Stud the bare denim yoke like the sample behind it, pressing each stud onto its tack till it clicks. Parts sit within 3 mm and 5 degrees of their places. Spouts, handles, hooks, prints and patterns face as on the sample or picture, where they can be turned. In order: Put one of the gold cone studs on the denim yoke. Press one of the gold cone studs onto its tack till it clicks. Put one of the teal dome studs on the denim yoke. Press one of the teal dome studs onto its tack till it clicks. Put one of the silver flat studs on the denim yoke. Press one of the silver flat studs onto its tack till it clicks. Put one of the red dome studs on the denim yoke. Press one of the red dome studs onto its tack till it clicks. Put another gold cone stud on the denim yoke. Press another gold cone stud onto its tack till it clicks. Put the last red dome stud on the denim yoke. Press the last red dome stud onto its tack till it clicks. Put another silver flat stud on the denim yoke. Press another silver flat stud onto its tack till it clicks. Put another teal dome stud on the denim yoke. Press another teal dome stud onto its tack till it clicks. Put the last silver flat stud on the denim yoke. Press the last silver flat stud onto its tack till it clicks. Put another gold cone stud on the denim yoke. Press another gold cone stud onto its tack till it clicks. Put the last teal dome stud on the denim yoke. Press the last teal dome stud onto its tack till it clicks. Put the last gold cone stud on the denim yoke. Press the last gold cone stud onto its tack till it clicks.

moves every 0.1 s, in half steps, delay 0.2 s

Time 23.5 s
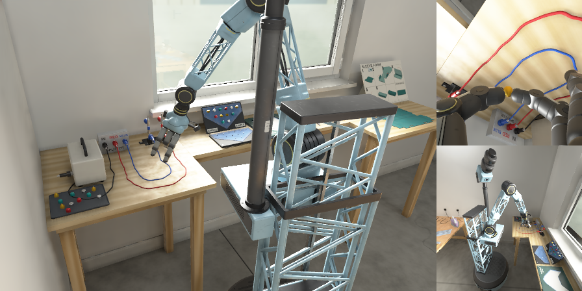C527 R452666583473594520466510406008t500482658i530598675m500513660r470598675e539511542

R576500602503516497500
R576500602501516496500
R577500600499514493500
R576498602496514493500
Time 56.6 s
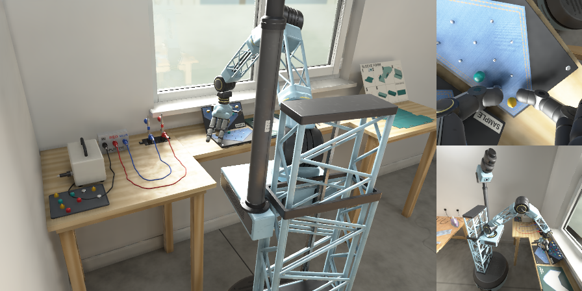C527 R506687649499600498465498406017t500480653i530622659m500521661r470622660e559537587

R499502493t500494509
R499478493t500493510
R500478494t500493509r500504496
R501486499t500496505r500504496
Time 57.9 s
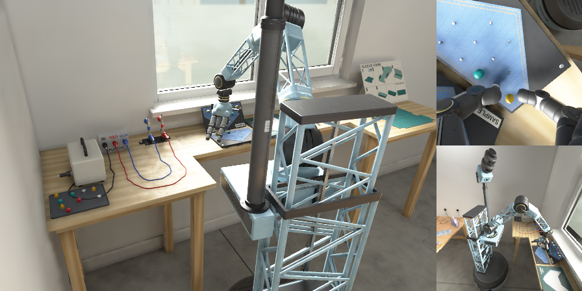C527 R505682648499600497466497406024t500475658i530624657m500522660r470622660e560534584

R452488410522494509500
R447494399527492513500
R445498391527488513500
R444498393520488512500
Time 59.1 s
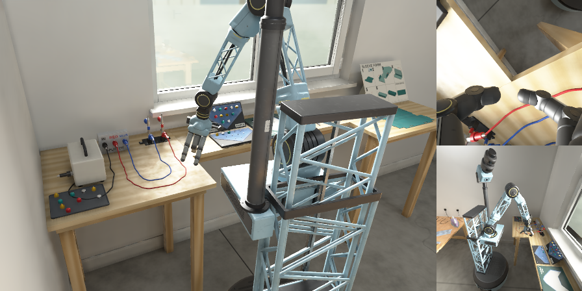C527 R472679592483597518484515402025t500475658i530624657m500523660r470622660e537514547

R430500407496488501500
R427500407496488504500
R425500408496488504500
R425502408496488504500
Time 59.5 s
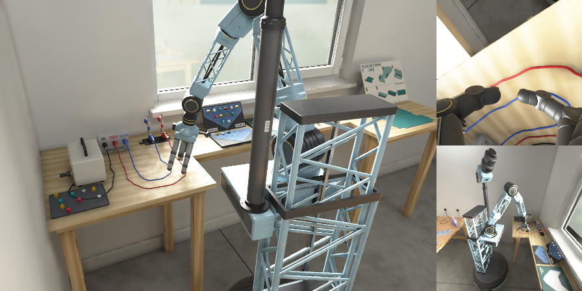C527 R460679575481597514491513401025t500475658i530624657m500523660r470622660e531514543

R424500409497488503500
R422500411499488504500
R421500412497488506500
R421500412497488506500
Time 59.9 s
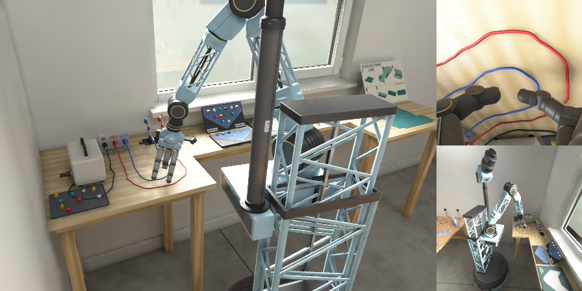C527 R442679555478597511499511401025t500475658i530624657m500523660r470622660e520515536

R421500415497490506500
R420500414498488507500
R418500415498488507500
R418500418497488506500
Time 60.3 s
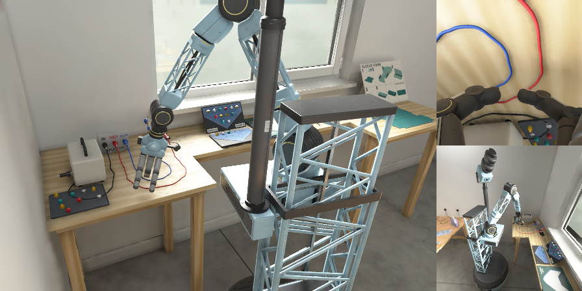C527 R426679537474596508506510401025t500475658i530624657m500523660r470622660e511518530

R417500419497488506500
R417502419497488506500
R412500421496488504500
R411498422496488501500
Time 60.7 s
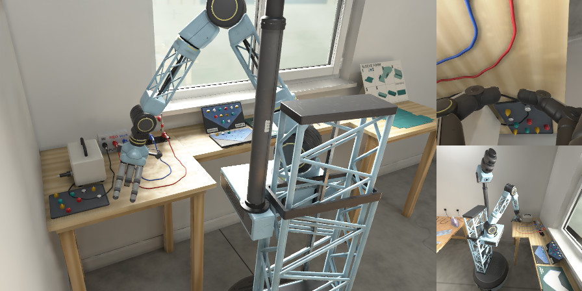C527 R409680520470595504515509401025t500475658i530624657m500523660r470622660e501522526

R411500428492488494500e443548516
R408500428489488488500e436562531
R407500429488488481500
R405502430486486477500
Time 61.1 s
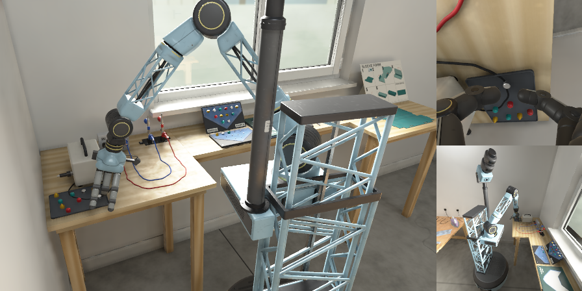C527 R394680507473596498522504402025t500475658i530624657m500523660r470622660e493528527

R412506432488488479500
R421510440492492483500
R443514452496496490500
R462520470497498497500
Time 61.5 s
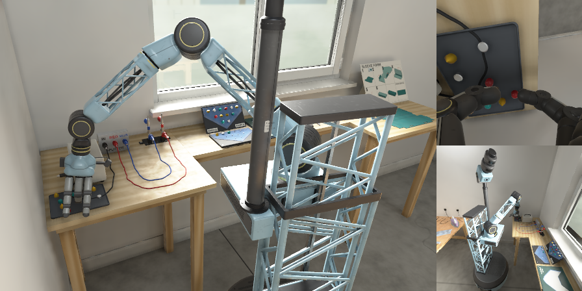C527 R374681491490599488530492405025t500475658i530624657m500523660r470622660e474550532

R483516488
R496506499499500501500
hold
hold
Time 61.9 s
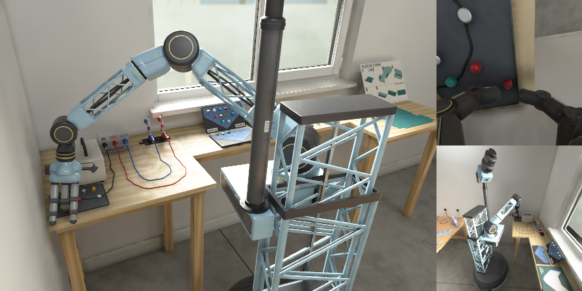C527 R369684487492599487531490405025t500475658i530624657m500523660r470622660e469556531

hold
hold
hold
R501498501
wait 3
R501514501t500503500m500499500r500503497
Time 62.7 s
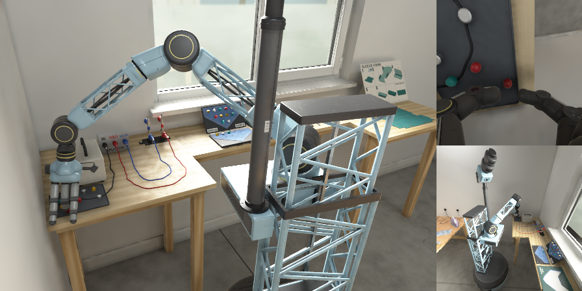C527 R369684487491599487531490405025t500475658i530624657m500523660r470622660e469555531

R503528500t500506500m500495500
R503534500
R501524499m500495500
R501512499t500503500m500495500
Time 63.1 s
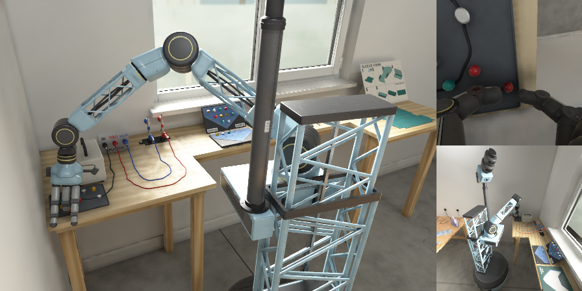C527 R369688487492599487531490405017t500479658i530624657m500519660r470621660e467557531

R500504500t500503500m500495500
Rt500503500m500495500
Rt500504500m500495500
Rt500501500m500500501
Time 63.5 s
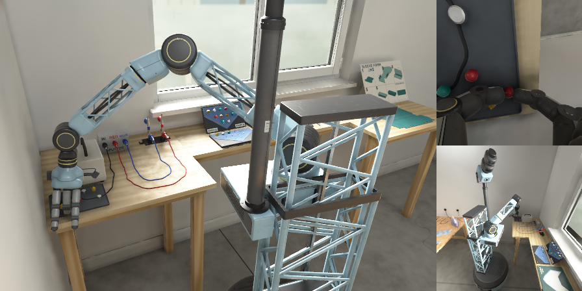C527 R369690487492599487531490405009t500482658i530624657m500514660r470621660e467558531

Rt500501498i500499501m500497498r500503497
Rt500502497i500496504m500494496r500499500
R501496499t500504497i500493506m500492495r500495504
R503482500i500492506m500493496r500493505
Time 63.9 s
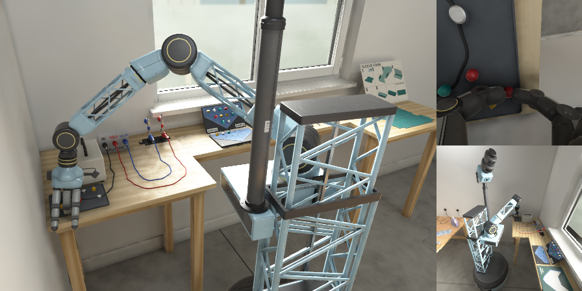C527 R369690487492599487531490405008t500482658i530623658m500514660r470620661e467558531

R506468506i500492506m500492496r500494504
R522458523501504504500i500492506r500497502
R542460543504508507500i500492505r500499500
R562466565505516514500t500505497i500492505e572420517
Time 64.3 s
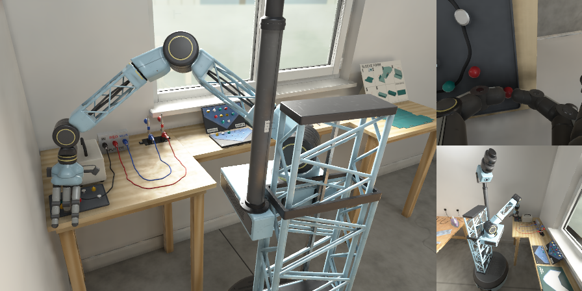C527 R371685488491599487530490405008t500482658i530614665m500513660r470606671e470554532

R574476576508524520500i500492505e582410504
R583484586508530523500i500492505
R590486591509534524500i500492505r500505497
R594490598507536519500i500491504
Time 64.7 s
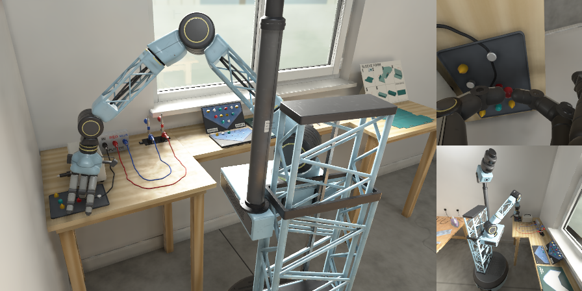C527 R384679503476597494516498401008t500482658i530604671m500513660r470602674e485537533

R596490599504536513500
R593492602501536504500
R591492601499534499500
R590494602496534496500
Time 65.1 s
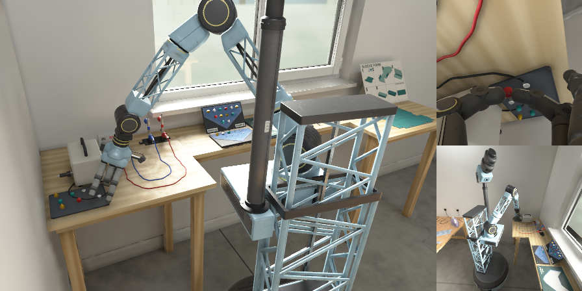C527 R401678521466594504494502400008t500482658i530596675m500513660r470607671e497525527

R590496605496534496500
R590496602496534496500
R590496599496534496500
R593498602496536496500
